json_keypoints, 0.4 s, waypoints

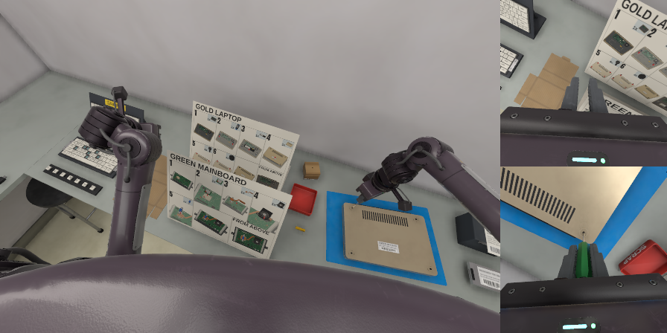R 451 -366 121, 0 0 -100, -47 88 0, 18. L 494 330 330, 56 6 -83, 10 -100 0, 14. Base. Camera 123 6 814, 52 5 -85, 9 -100 0
{"right": {"points": [450.8, -365.5, 241.3, 459.9, -382.5, 121.4, 442.2, -349.2, 121.3]}, "left": {"points": [427.0, 323.0, 428.7, 496.0, 313.1, 329.6, 492.6, 347.0, 329.7]}, "base": [0.0, 0.0, 0.000]}

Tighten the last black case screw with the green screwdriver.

{"right": {"points": [450.7, -365.3, 239.4, 447.0, -374.7, 119.4, 454.0, -355.8, 119.4]}, "left": {"points": [427.1, 322.6, 428.6, 496.2, 312.7, 329.4, 492.8, 346.7, 329.6]}, "base": [0.0, -0.2, 0.000]}
